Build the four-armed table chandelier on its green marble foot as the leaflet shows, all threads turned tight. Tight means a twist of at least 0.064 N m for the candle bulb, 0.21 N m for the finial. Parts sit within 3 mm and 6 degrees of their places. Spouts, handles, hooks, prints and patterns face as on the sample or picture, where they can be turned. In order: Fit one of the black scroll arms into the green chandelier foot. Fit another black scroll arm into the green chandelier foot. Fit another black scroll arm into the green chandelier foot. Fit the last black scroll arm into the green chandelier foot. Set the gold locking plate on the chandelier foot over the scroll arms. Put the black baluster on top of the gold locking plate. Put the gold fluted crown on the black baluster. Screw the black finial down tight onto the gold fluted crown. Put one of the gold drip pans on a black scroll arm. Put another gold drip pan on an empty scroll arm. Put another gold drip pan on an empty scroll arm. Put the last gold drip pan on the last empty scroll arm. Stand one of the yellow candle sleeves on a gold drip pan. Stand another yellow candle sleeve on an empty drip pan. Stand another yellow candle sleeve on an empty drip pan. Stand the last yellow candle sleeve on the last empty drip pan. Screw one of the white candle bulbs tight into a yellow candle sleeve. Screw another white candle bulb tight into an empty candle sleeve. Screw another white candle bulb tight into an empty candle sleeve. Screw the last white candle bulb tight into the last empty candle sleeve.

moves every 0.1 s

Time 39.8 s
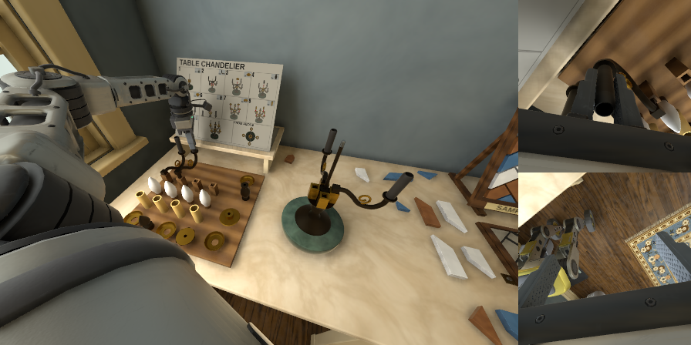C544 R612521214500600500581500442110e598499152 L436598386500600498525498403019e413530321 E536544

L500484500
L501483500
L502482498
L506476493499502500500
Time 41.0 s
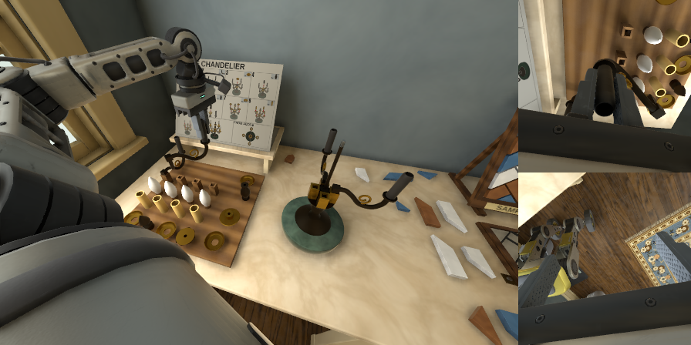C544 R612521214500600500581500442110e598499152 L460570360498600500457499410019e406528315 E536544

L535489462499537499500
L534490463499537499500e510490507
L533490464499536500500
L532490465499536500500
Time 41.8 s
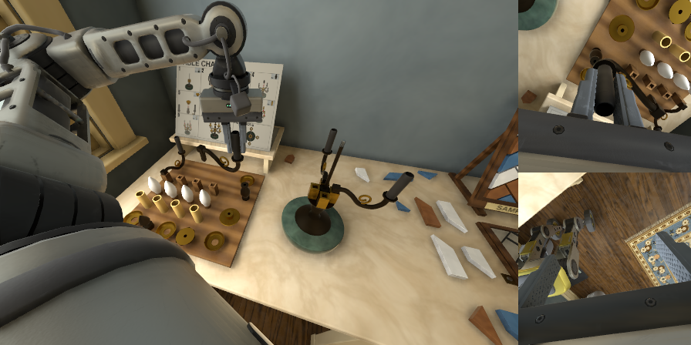C544 R612521214500600500581500442110e598499152 L490561329499600501400499500019e419518324 E536544

L532490465499535499500
L533491464499536500500
L534492463499536500500
L536492462500535500500e546481509
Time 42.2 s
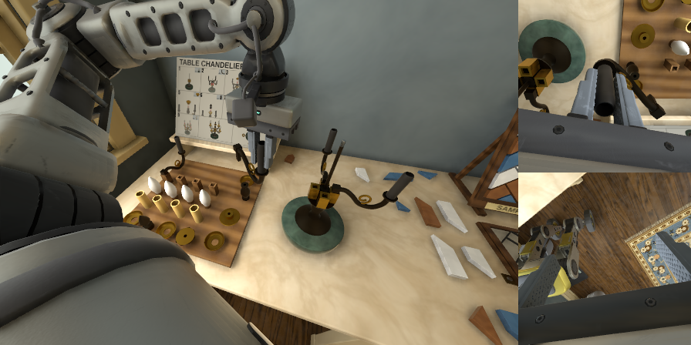C544 R612521214500600500581500442110e598499152 L504557313500600500415499553019e435511330 E536544

L537493461500534500500e550481506
L538495461499532500500e553485503
L538499462499530500500e555489499
L538505465500528499500e555494496
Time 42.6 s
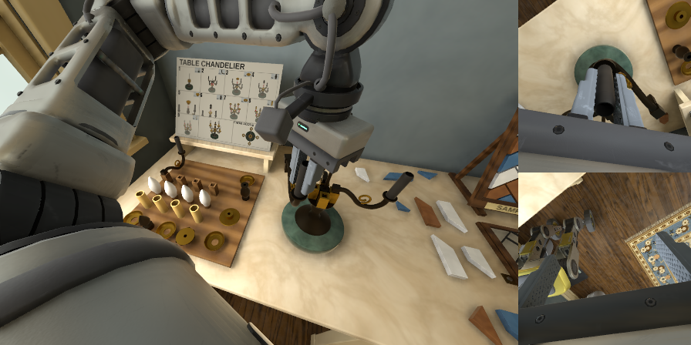C544 R612521214500600500581500442110e598499152 L521556296499600500451500587019e459504331 E536544

L536511470500524499500e550500495
L525515483500515500500
L514515495500506500500
L505510501
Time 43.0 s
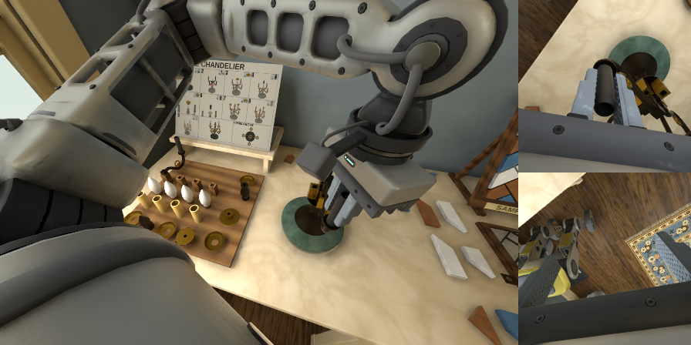C544 R612521214500600500581500442110e598499152 L533562287499600500475500597019e475505330 E536544

L501503501500500499500
hold
hold
L500503501500501500500
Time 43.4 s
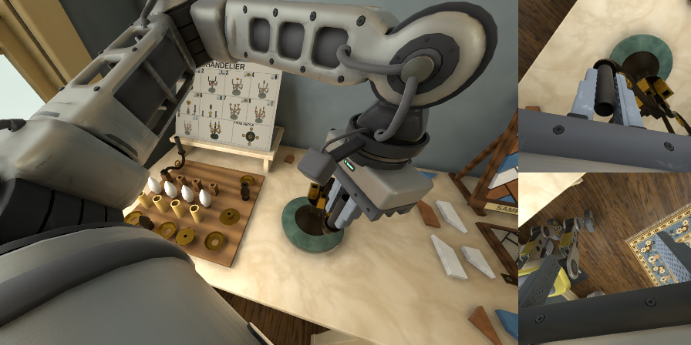C544 R612521214500600500581500442110e598500152 L533563287500600500475500597019e475506330 E536544

L500507501
L500509501501501501500
L500510500
L500514500
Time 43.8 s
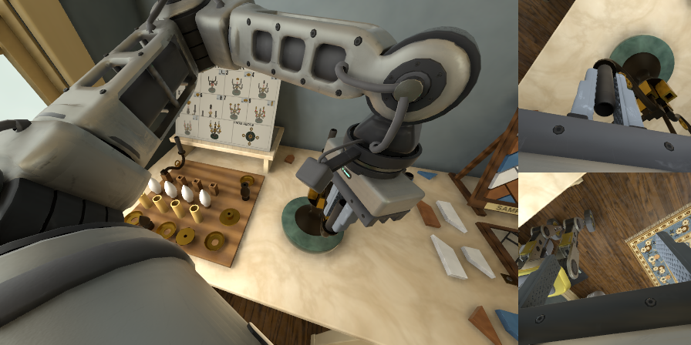C544 R612521214500600500581500442110e598500152 L533567288499600500476499597019e476508331 E536544

L500518501
L500515501
L500510501
L500505501
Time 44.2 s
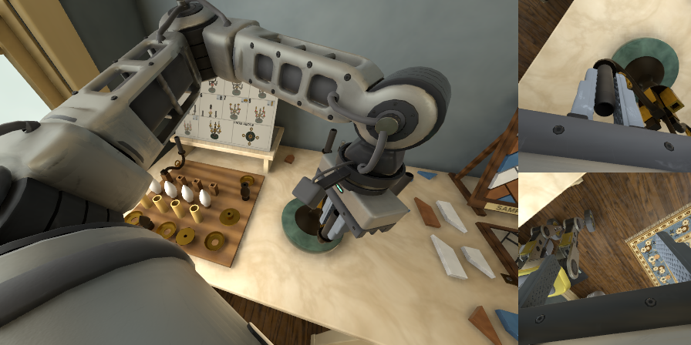C544 R612521214500600500581500442110e598500152 L533573288499600500476500597019e477511332 E536544

hold
hold
L500500500
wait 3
L500500501500500500517
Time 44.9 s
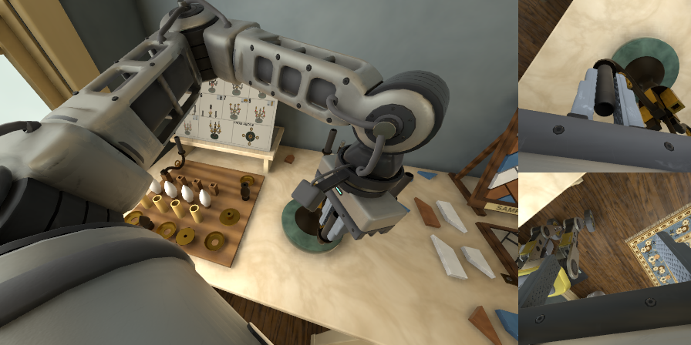C544 R612521214500600500581500442110e598500152 L533573287499600501476499597019e477511332 E536544

hold
L500500500
hold
hold
hold
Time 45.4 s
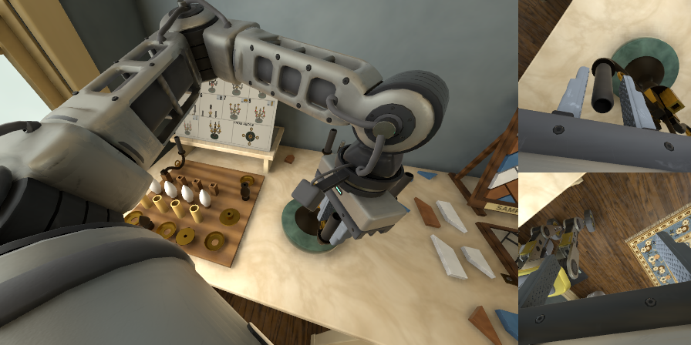C544 R612521214500600500581500442110e598500152 L533573288499600501476499597036e477511332 E536544

L500495500
L500489501
L500486501
L500485500
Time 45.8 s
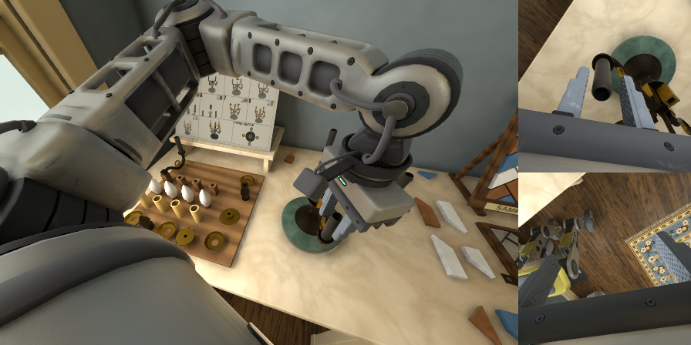C544 R612521214500600500581500442110e598500152 L533569288499600501476499597036e476510331 E536544

L500484500
L500483501
L498477502500499500500
L494470506500496500500
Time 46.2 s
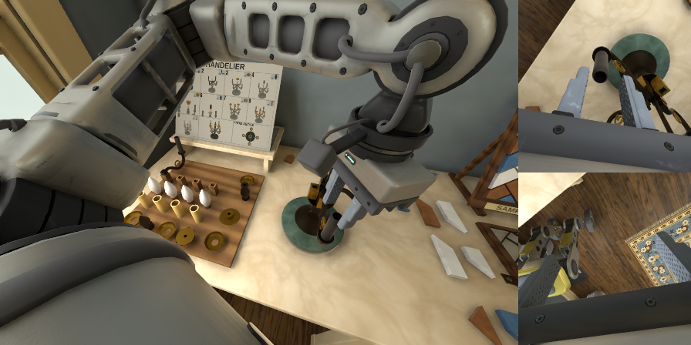C544 R612521214500600500581500442110e598500152 L532559289499600501475499597036e475506330 E536544

L484466515500489500500e474485499
L474467524500482500500e460487501
L467477531500478500500e453495502
L463489536500475500500e448504502
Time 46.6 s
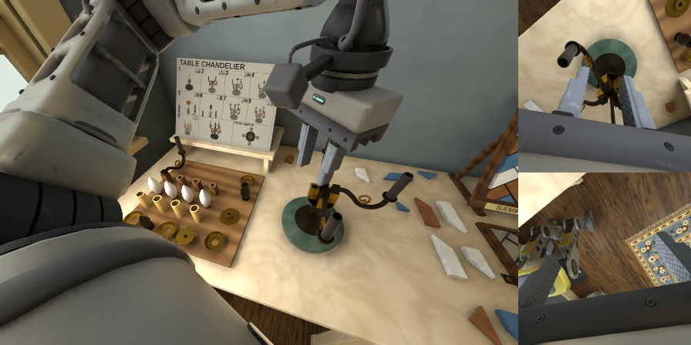C544 R612521214500600500581500442110e598500152 L520547300500600500449500586036e459502330 E536544

L460498538500472500500e446511500
L460502538500470500500e448515497
L461506537500469501500e452517494
L461509537501467501500e455518491
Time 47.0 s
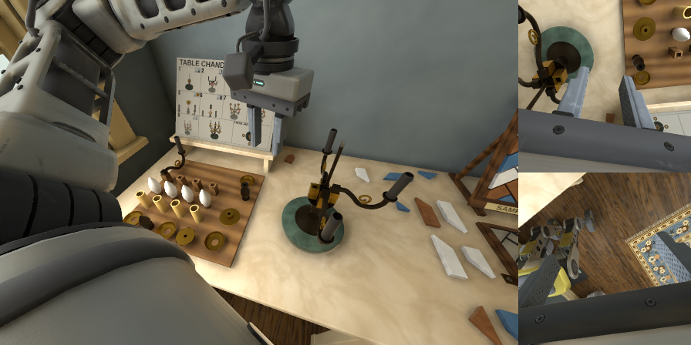C544 R612521214500600500581500442110e598499152 L502548316500600500415500553036e435508329 E536544

L461512537501466500500e456520488
L461513537501465500500
L462514537501465501500
L463515536500464501500
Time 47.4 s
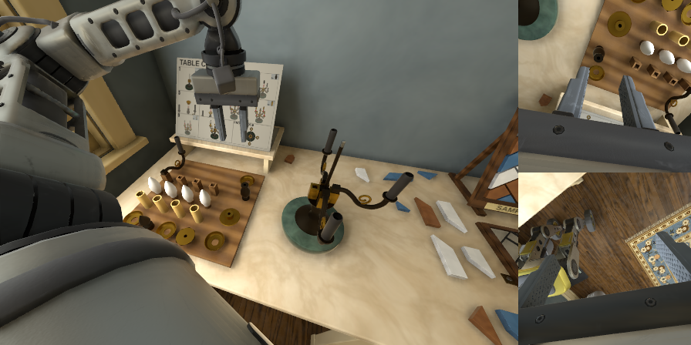C544 R612521214500600500581500442110e598500152 L485555332500600500400500501036e418517323 E536544

L464515535500464500500
L463515535501464501500
L463516536501464501500
L463515536501465500500
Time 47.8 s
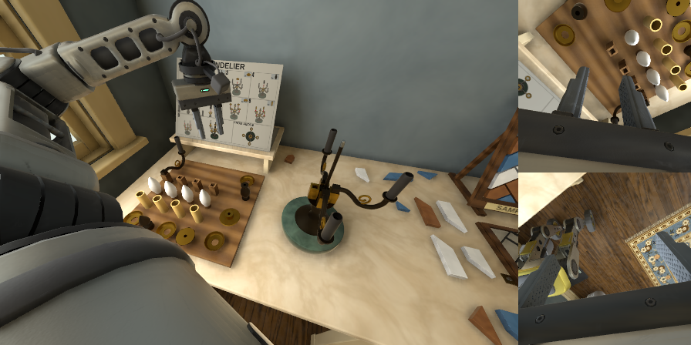C544 R612521214500600500581500442110e598500152 L468562348499600500415499448036e408525316 E536544

L462515536501465500500
L462516536500465501500
L463516536500466501500
L463516536501467501500
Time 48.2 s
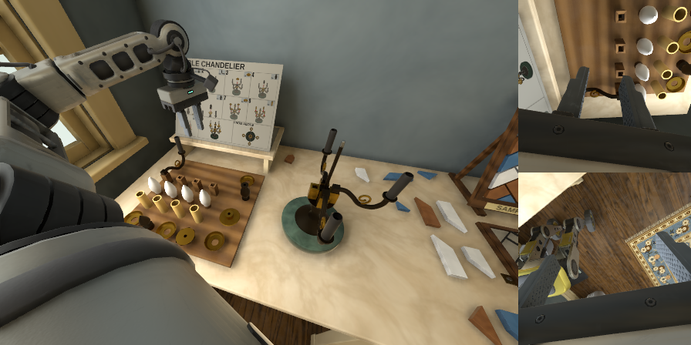C544 R612521214500600500581500442110e598500152 L453568362499600499448498415036e404529312 E536544

L463517536501468500500
L463518536501470500500
L463518536501472501500
L465519536501474501500
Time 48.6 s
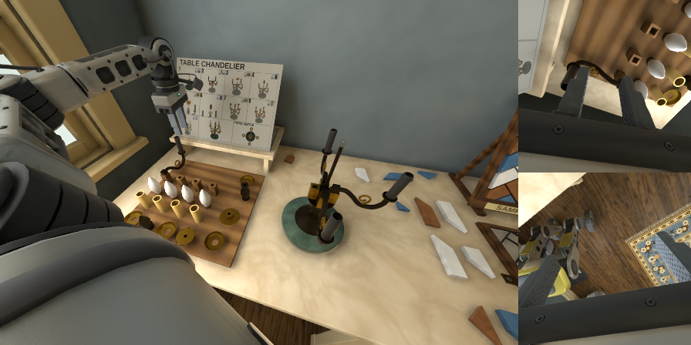C544 R612521214500600500581500442110e598500152 L433577379498600498498498400036e405530313 E536544

L466521535501476500500e515494513
L469521532501480500500
L478518524501488500500
L488515514501495500500
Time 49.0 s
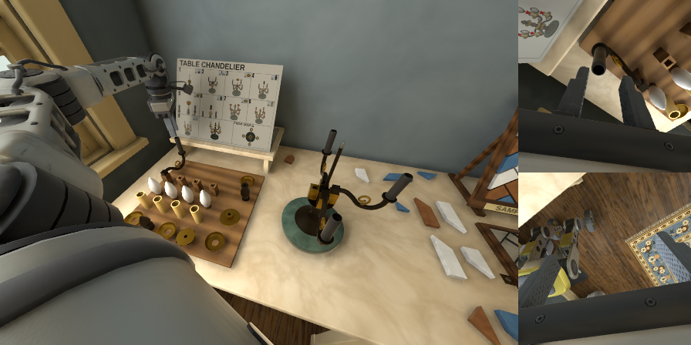C544 R612522214500600500581500442110e599500152 L421585389499600498523498403036e411529319 E536544

L497508507501498500500
L500502503
hold
hold
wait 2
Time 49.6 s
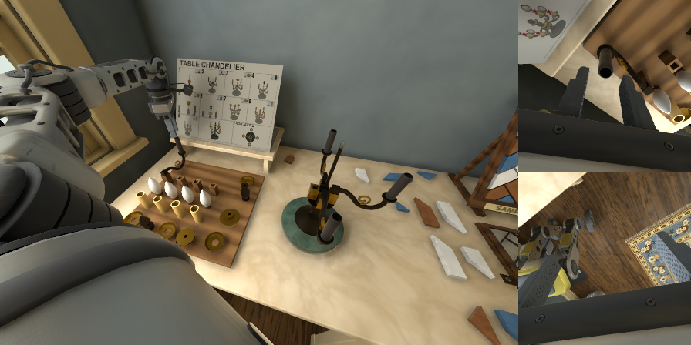C544 R612522214500600500581500442110e599500152 L420587391499600499525499403036e412529320 E536544

L501500500
hold
hold
hold
L500506500
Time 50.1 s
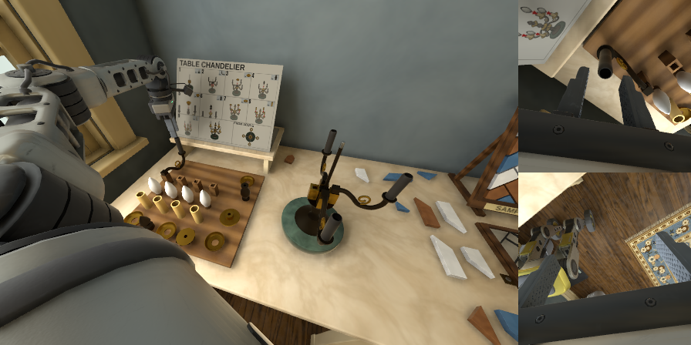C544 R612522214500600500581500442110e599500152 L420587391499600499525499403036e412529320 E536544

L500513499499500500500
L499520499
L499525499
L500525499
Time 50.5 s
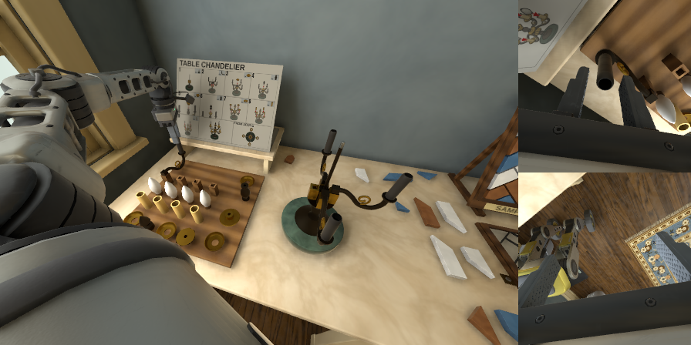C544 R612522214500600500581500442110e599500152 L420596391499600498525498403036e413531321 E536544

L500522500
L500516500
L499511500
L500506500
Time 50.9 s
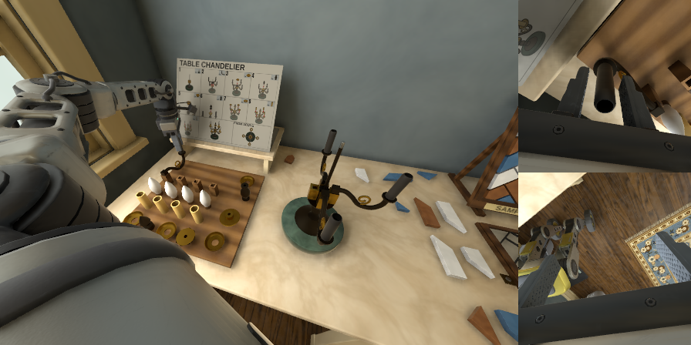C544 R612521214500600500581500442110e599500152 L420603391499600498525498403036e414533322 E536544

hold
hold
hold
L500499500500500500464
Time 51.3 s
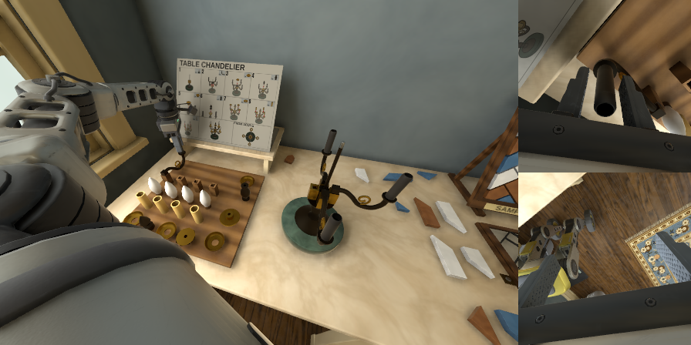C544 R612522214500600500581500442110e599500152 L420604391499600498525498403034e414533322 E536544

hold
L500500500
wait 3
L500495500
L500489500
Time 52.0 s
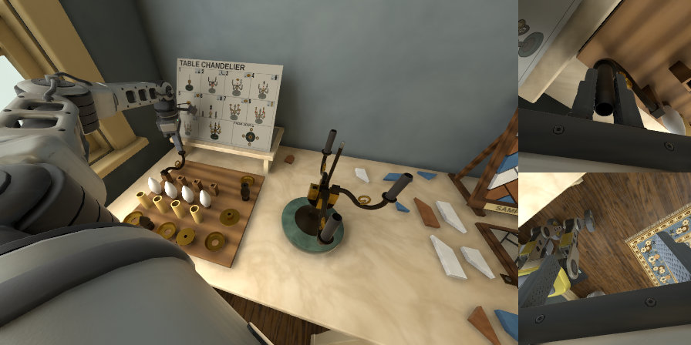C544 R612521214500600500581500442110e599500152 L420603391499600498525498403019e414533322 E536544

L500485500
L500484500
L500484500
L500484500
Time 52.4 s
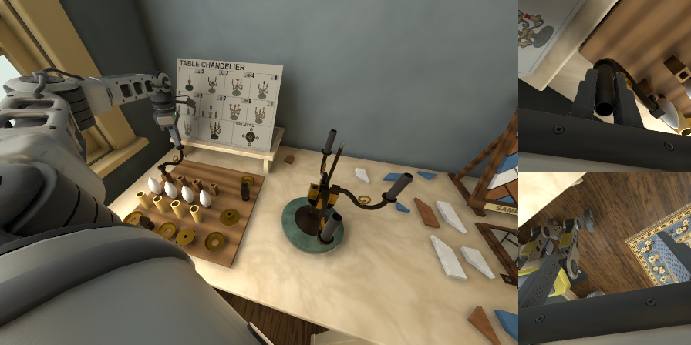C544 R612521214500600500581500442110e599500152 L420596391499600498525498403019e413531321 E536544

L500484500
L501483499
L508480494
L516478488500498500500
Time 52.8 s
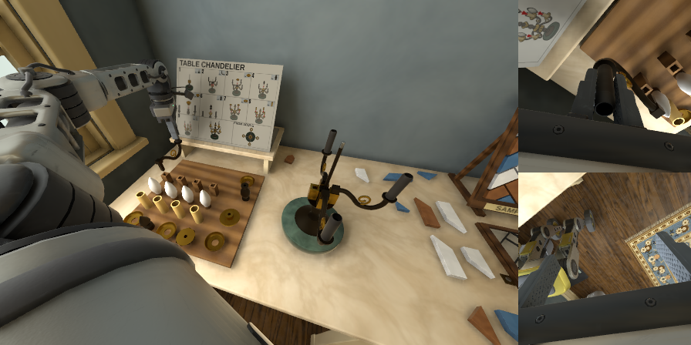C544 R612521214500600500581500442110e599500151 L422589390499600498525498403019e411530319 E536544

L526477481500492500500
L535478475499486500500
L538481473500483500500
L536484474500482500500
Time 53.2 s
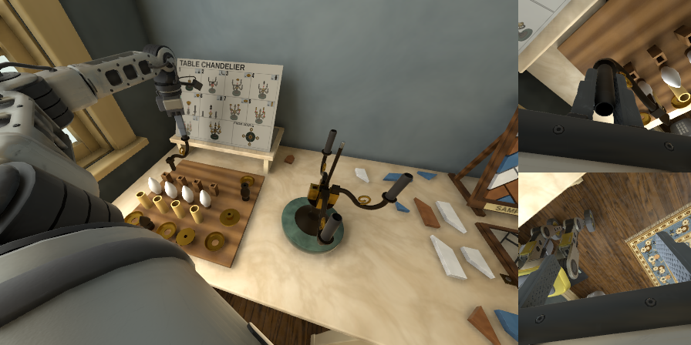C544 R612522214500600500581500442110e599500152 L435579380499600499542499409019e407529315 E536544

L534487475499481499500
L532488476499481499500
L531489477500481500500
L531490478500481500500
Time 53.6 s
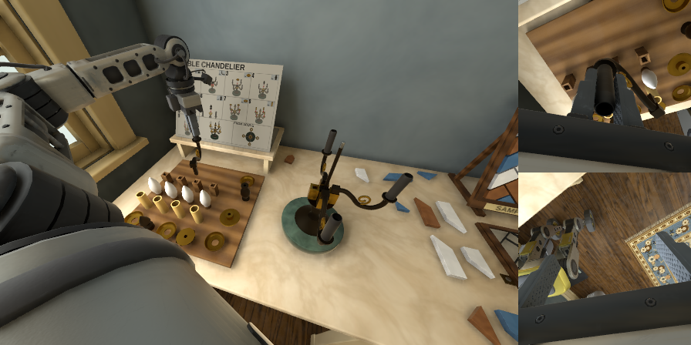C544 R612521214500600500581500442110e599500152 L450574370500600499566499425019e406529314 E536544

L530490479500482500500
L529490479500482500500e506494504
L529491480500481499500e506493504
L529491480499481499500e508492506
